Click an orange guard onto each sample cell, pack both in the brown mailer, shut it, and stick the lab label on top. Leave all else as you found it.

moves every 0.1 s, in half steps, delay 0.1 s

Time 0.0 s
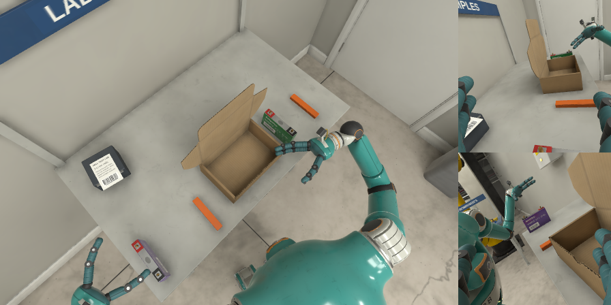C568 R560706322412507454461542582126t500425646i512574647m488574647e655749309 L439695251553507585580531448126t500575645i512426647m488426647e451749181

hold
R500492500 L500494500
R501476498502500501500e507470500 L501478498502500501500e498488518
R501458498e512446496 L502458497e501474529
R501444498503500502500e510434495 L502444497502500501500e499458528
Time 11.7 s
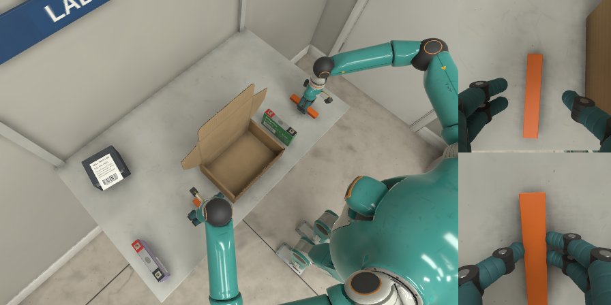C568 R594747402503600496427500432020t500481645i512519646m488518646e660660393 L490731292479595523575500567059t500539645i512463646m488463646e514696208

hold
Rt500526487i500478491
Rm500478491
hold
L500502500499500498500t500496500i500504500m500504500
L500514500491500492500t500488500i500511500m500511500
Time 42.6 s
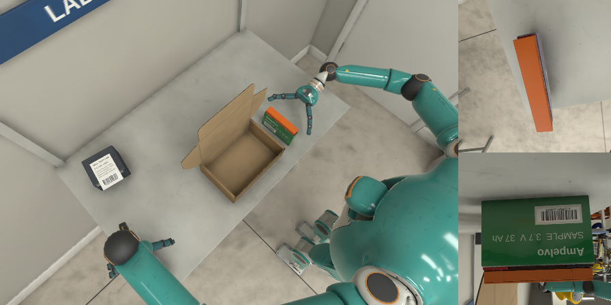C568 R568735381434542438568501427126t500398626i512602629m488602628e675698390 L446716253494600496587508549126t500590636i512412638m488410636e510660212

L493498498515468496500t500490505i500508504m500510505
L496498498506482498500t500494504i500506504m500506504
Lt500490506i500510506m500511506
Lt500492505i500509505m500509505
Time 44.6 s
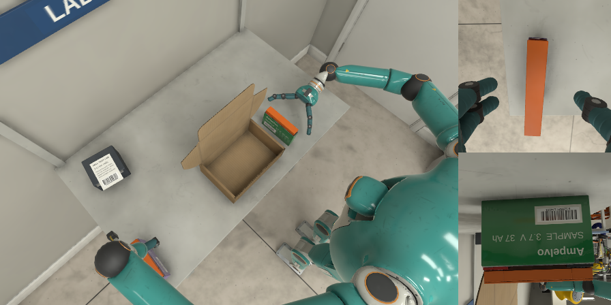C568 R568735381434542438568501427126t500398626i512602629m488602628e675698390 L445716253496600503575501566078t500550646i512454646m488455646e510661211

Lt500493500i500511500m500510500
Lt500496500i500505500m500505500
Lt500497500i500505500m500505500
Lt500496500
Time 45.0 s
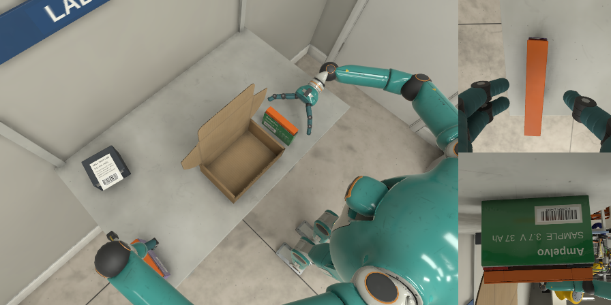C568 R568735381434542438568501427126t500398626i512602629m488602628e675698390 L445716253496600503575501566059t500540646i512464646m488464647e510661211

Lt500495500
Lt500499500i500501500m500501500
Lt500495499i500504499m500504499
Lt500498500i500501500m500501500
L500502500t500494499i500503500m500504499
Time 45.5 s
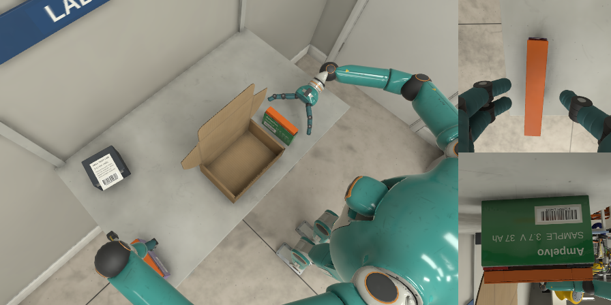C568 R568735381434542438568501427126t500398626i512602629m488602628e675698390 L445716253496600503575501566052t500536646i512467646m488467647e510661211

L500510500t500497500m500503500
L501518502t500495500i500504500m500504500
L500514500t500496501i500504501m500504501
Lt500498500i500502500m500502500
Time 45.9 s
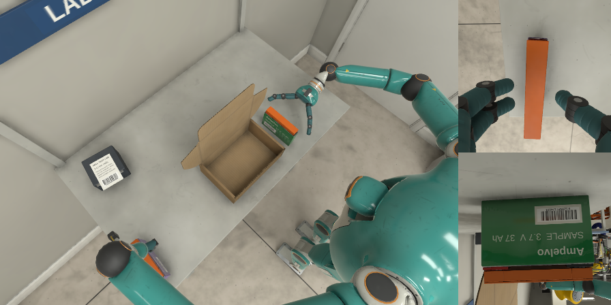C568 R568735381434542438568501427126t500398626i512602629m488602628e675698390 L445718253496600503575501566043t500531645i512470646m488471646e510661211

L500500500t500487497i500510498m500510498
Lt500499500i500501500m500501500
L500502500t500493498i500505499m500505499
L500510500t500505501i500497501m500497501
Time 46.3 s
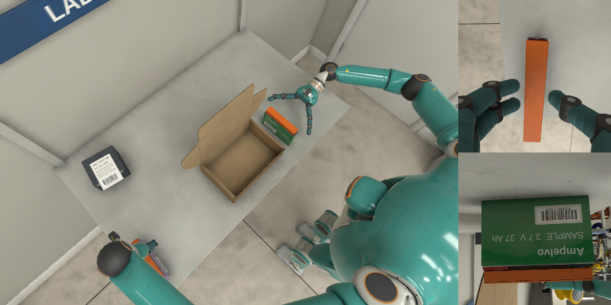C568 R568735381434542438568501427126t500398626i512602629m488602628e675698390 L445718253496600503575501566028t500523644i512477646m488477645e510661211

L498518501m500497501
L498522501
L498522501t500502501
L500514500
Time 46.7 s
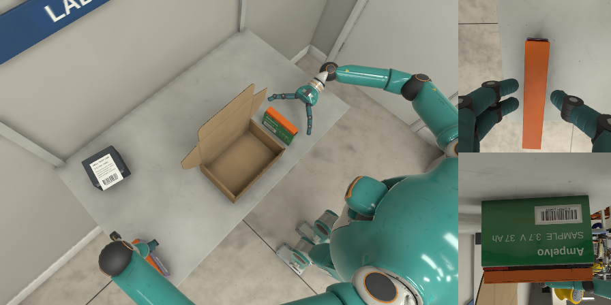C568 R568735381434542438568501427126t500398626i512602629m488602628e675698390 L445721253496600503575501566035t500527645i512474646m488475647e510663212

hold
hold
Lt500496500i500504500m500505500
Lt500489500i500511500m500511500
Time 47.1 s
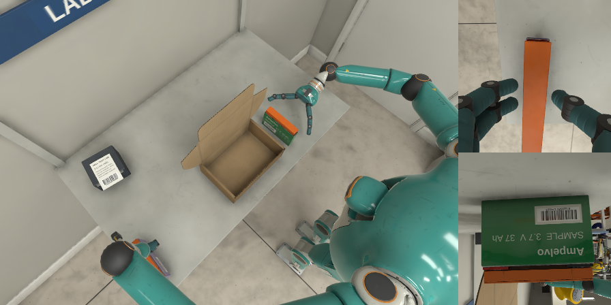C568 R568735381434542438568501427126t500398626i512602629m488602628e675698390 L445723253496600503575501566036t500527646i512474646m488474647e510663211

Lt500493498i500505499m500506499
Lt500498500i500502500m500503500
Lt500497499i500502499m500503499
Lt500486495i500511497m500512496
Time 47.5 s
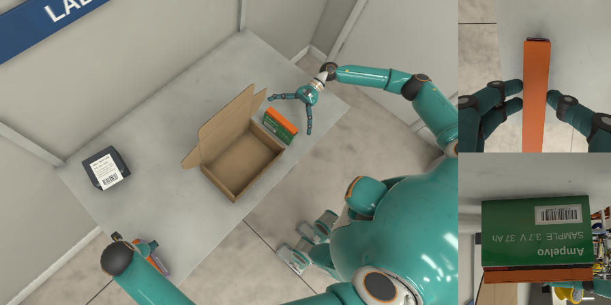C568 R568735381434542438568501427126t500398626i512602629m488602628e675698390 L445723253496600503575501566024t500521645i512480646m488480647e510663211

Lt500475489i500519493m500519492
Lt500472486i500522491m500523490
hold
Lm500522491
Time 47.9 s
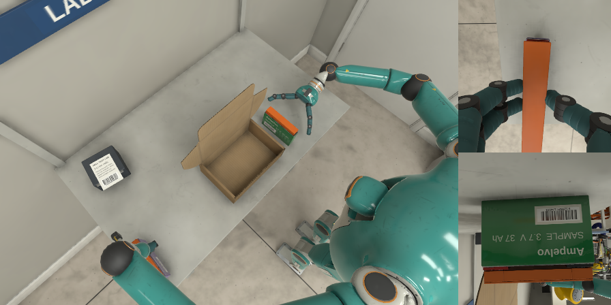C568 R568735381434542438568501427126t500398626i512602629m488602628e675698390 L445723253496600503575501566019t500518644i512482646m488482646e510663211

Lt500474487
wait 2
L500486500
L500476500
L500490500
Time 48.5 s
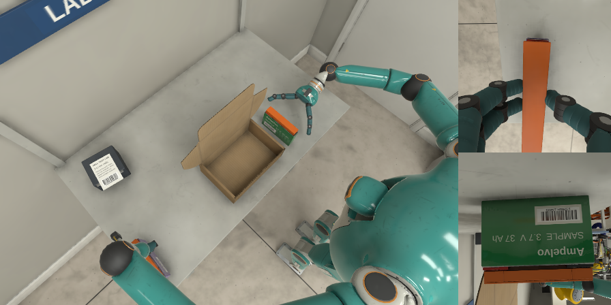C568 R568735381434542438568501427126t500398626i512602629m488602628e675698390 L444721253496600503575501566019t500518644i512482646m488482646e510663212

L500514500
L500526500
L500528500
L500528500
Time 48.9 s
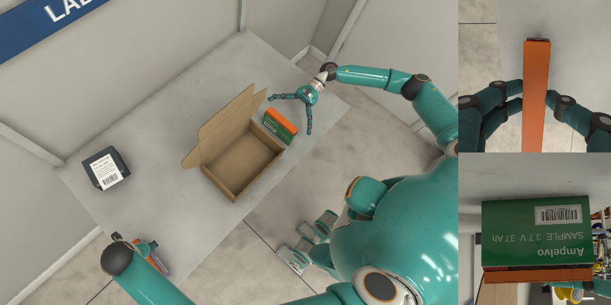C568 R568735381434542438568501427126t500398626i512602629m488602628e675698390 L445724253496600503575501566019t500518644i512482646m488482646e510664211

L500534500
L499534498
L499532498
hold
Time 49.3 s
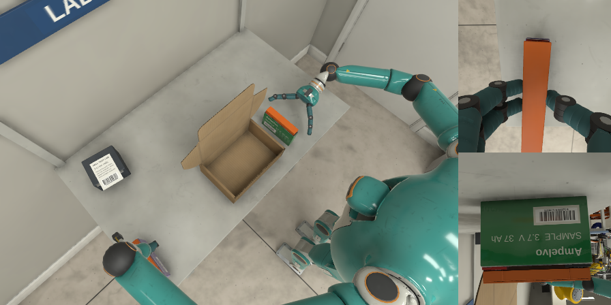C568 R569735381434542438568500427126t500398626i512602629m488602628e675698389 L445724253495600504575501566018t500518644i512483645m488483645e510664211

hold
R494496499502500499500 L500522500
L500512500
L499504498
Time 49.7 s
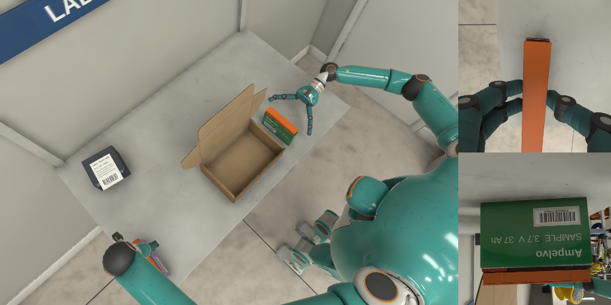C568 R568735381434542438568500427126t500398626i512602629m488602628e675698390 L445724253496600503575501566018t500518644i512482645m488483645e510664211

L500498500
R498496501 L500496500
hold
hold
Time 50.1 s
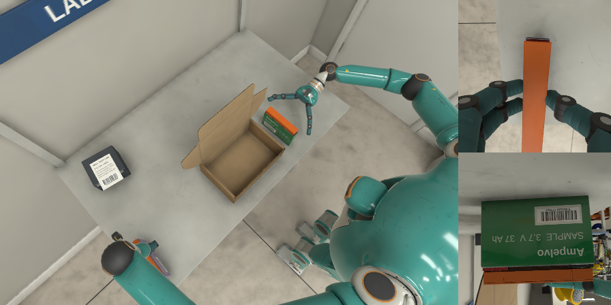C568 R568735381434543438568500427126t500398626i512602629m488602628e675697390 L445724253496600503575501566019t500518644i512482645m488483646e510664211

hold
L500502500
L500504500t500479491i500516494m500517494
Lt500493497i500506498m500506498
Lt500501500i500499500m500499500
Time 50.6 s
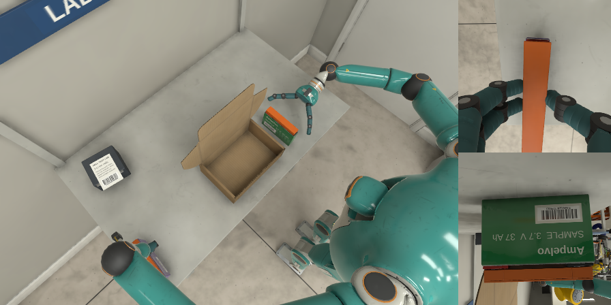C568 R568735381434543438568501427126t500398626i512602629m488602628e675697390 L445724253496600503575501566019t500519644i512482645m488482646e510664211

Lt500502500i500498500m500498500
Lt500503500i500497500m500497500
Lt500503500i500497500m500497500
Li500497500m500497500
Lm500497500
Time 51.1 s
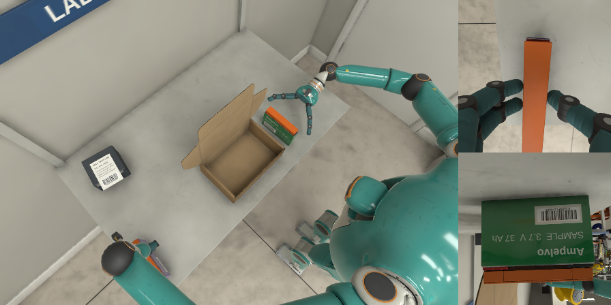C568 R568735381434543438568500427126t500398626i512602629m488602628e675697390 L445724253496600503575501566026t500522645i512479646m488479646e510664211

Lt500502500i500498500m500497500
Lt500502501i500498501
Li500498501
hold
Lt500501500
Lt500505500i500495500m500495501
Lt500513500i500487500m500487501
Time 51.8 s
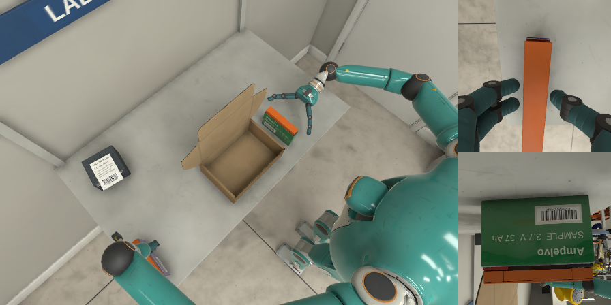C568 R568735381434543438568501427126t500398626i512602629m488602628e675697390 L445724253496600503575501566033t500526645i512475647m488476646e510664211

Lt500520500i500479500m500479500
Lt500525500i500474500m500474500
Lt500525500i500472500m500472500
Lt500529499i500477500m500477500
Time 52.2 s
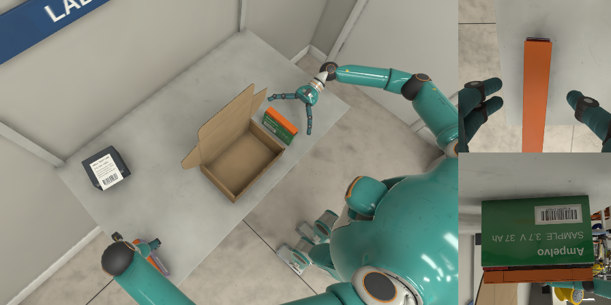C568 R568735381434543438568501427126t500398626i512602629m488602628e675697390 L445724253496600503575501566079t500549646i512452647m488452647e510664211

Lt500525498i500476497m500476497
Lt500526492i500472490m500472490
Lt500526486i500469485m500469485
Lt500525482i500472484m500472484
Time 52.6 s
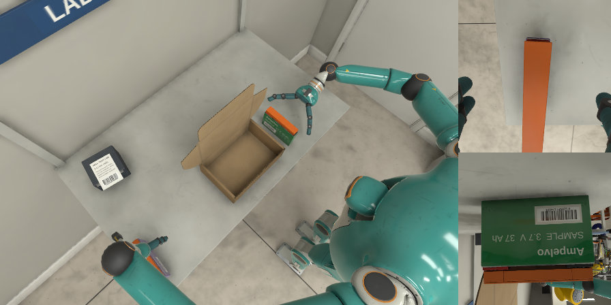C568 R568735381434543438568500427126t500398626i512602629m488602628e675697390 L445724253496600503575501566126t500581642i512420642m488421643e510664211

L501498502498506501500t500516487
L503496500493518503500t500509492
L506492501485534504500
L510488502479546506500
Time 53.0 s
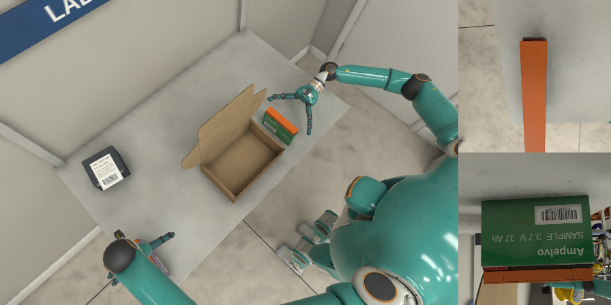C568 R568735381434543438568500427126t500398626i512602629m488602628e675697390 L445724253495600500581504558126t500601627i512398629m488398629e510664211

L513486503475554507500e501480502
L511484501473560509500
L511484501472560507500
L513488503469558507500
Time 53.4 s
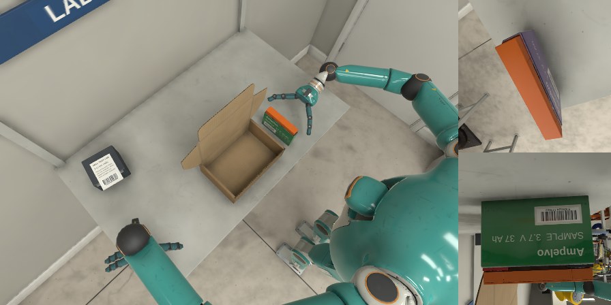C568 R568735381434543438568500427126t500398626i512602629m488602628e675697390 L447721253486598485597517519126t500602626i512398629m488398629e510660211

L514496504466556509500
L515504506462554510500
L515514509455548511500
L516524513452542513500
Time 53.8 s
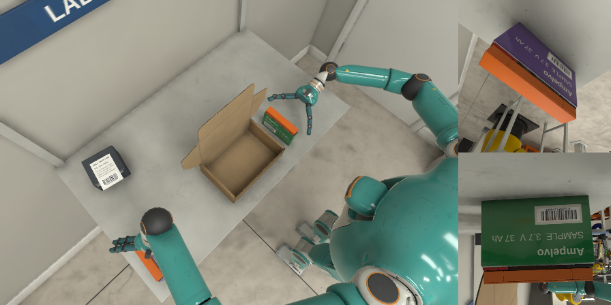C568 R568735381434543438568501427126t500398626i512602629m488602628e675697390 L450720254470590469594522473126t500602626i512398629m488398629e510659211

L517534515449538516500
L517542515445534518500
L517544515444532520500
L516544513447530520500
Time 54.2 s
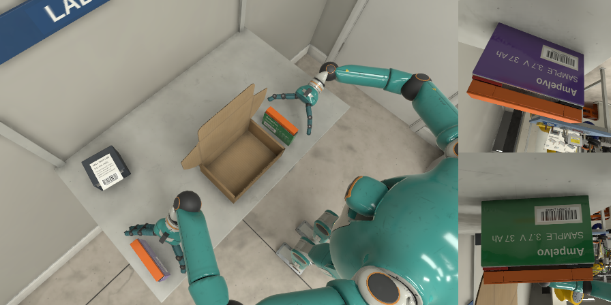C568 R568735381434543438568500427126t500398626i512602629m488602628e675697390 L453727256449568448579515441126t500602626i512398629m488398629e508663219

L513538510454526516500
L512532508463520512500
L507520505476512509500e500512531
hold
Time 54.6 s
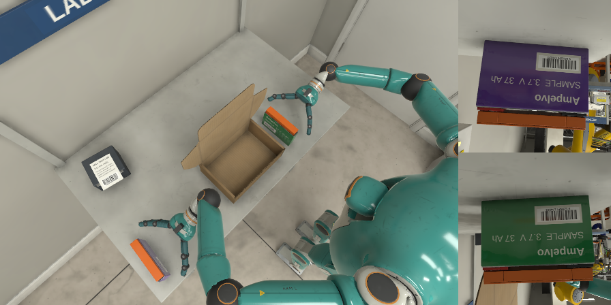C568 R568735381434543438568500427126t500398626i512602629m488602628e675697390 L455734258432544441566501425126t500602626i512398629m488398629e507671229

hold
hold
hold
R492506491t500501501i500499501m500499501 L491508492t500498501i500501501m500501501
R485512484t500506505i500495504m500495504 L482512484t500493505i500505504m500505504
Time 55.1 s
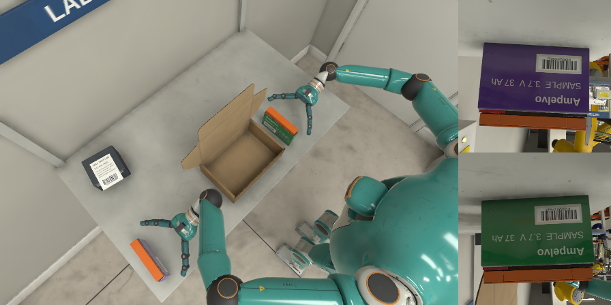C568 R568735381434543438568501427126t500398626i512602629m488602628e675697390 L455735258431542441566500425126t500602626i512398629m488398629e507671231

R481514479t500505505m500494504 L478514479t500495504i500506503m500506503
R479514481499498498500t500505504i500491505m500490505 L478514479t500495504i500509505m500509505
R481514479t500504504i500496502m500496502 L478516479t500496504i500508504m500508504
R482512481t500505504i500497501m500496502 L479514484499500498500t500496504i500504502m500504502
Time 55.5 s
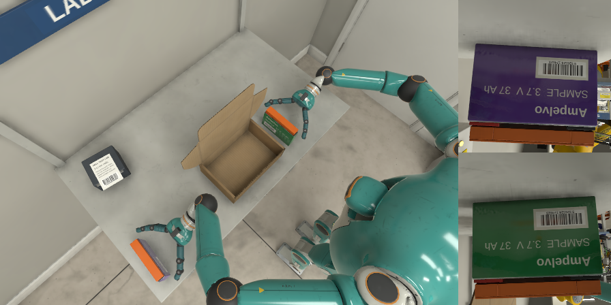C568 R564738377434543438569500427126t500403630i512596633m488596633e672699389 L451737254432542440566500425126t500597630i512404633m488404633e507672229

R490508488t500504504i500496502m500497502 L487508490t500496504i500503502m500503502
R496502495t500504503m500495503 Lt500494504i500504503m500504503
Rt500502501i500498501m500498501 Lt500498501i500501501m500501501
Rt500507504i500496502m500496502 Lt500495504i500505503m500505503
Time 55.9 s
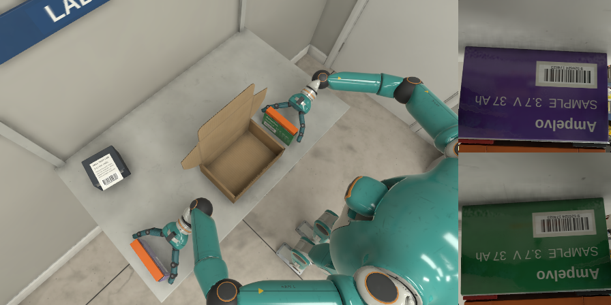C568 R562739374435543437569499428126t500408635i512591635m488591636e670700389 L448739251432542440566500425126t500592635i512410636m488410636e507673228

Rt500515508i500490505m500490505 Lt500489508i500512508m500512508
Rt500506504i500493505m500493505 Li500513508m500513508
Rt500507506i500492507m500491507 Lt500497501i500502501m500502501
R500500500498500501500t500493497i500493506m500502500 Lt500492503i500503501m500505502
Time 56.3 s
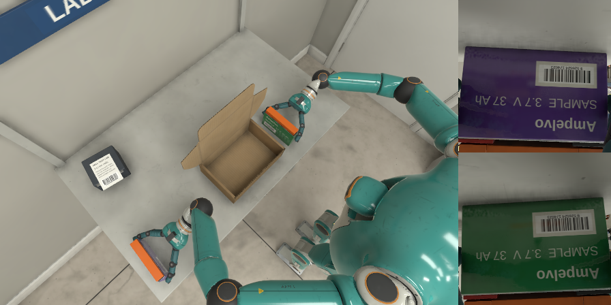C568 R562739375435543437569500428126t500418640i512584639m488584640e670700389 L448739252432542440566500425126t500584641i512418642m488416641e507673228

Rt500501500i500499500m500499500 Lt500480507i500512504m500514505
Rt500514505i500493502m500490504 Lt500468509i500523507m500525508
R497500500t500527509i500483505m500480507 Lt500470509i500523507
Rt500529509i500478507m500477508 Lt500470509i500523507m500524508
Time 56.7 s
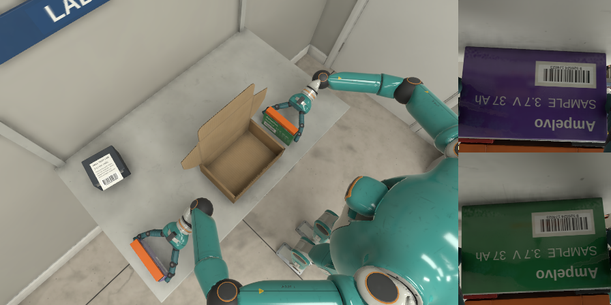C568 R562739375434542437569499428126t500417640i512581642m488583641e670701388 L448739252432542440566499425126t500581642i512419642m488418641e507673228

Rt500528509i500476508m500476509 L499500498
Rm500477508
hold
Ri500477507
R499498498 L499498498
R499482498 L499482498
R500460500503498500500 L500464500503500500500
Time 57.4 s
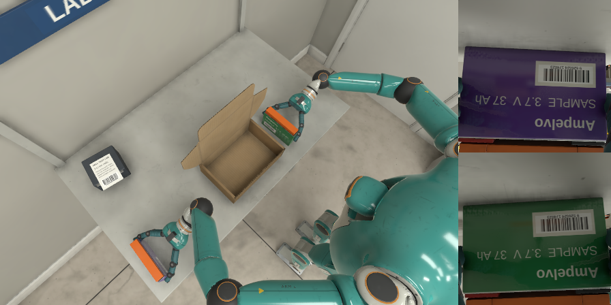C568 R562739375434542437569499427126t500419641i512580643m488581642e670701389 L448739251432542440566499425126t500581642i512420642m488419641e507673228

R505432506507498499500 L505436506506498501500
R514414511511496501500 L513418510510496500500
R523404515521492501500 L520412515520490499500
R528402519531488500500 L525416518530484499500
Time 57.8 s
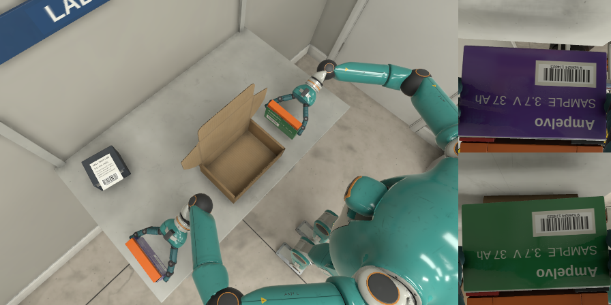C568 R563725376436546439571504429126t500419642i512579643m488581642e672693391 L450726253434546441567503426126t500581642i512420642m488419641e507666225

R535404521543484499500i500476507m500479507 L530434522540478499500
R542414520553480498500 L535458521548474499500
R545418520558478499500 L535474521553474498500
R546422519561476499500e524416498 L535478521554474497500
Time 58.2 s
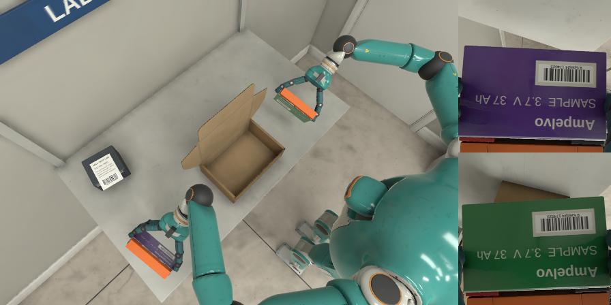C568 R571706381444566451579526444126t500419642i512579643m488581642e676675394 L456715258443565449579524443126t500581642i512420642m488419642e509658219

R546424519561476499500e525422493 L536480519554472497500
R546424519560478501500e525432490 L538480521554472497500
R546424519560478501500e527440489 L535482521554474497500
R545428518560478498500e527448489 L536484519552474497500
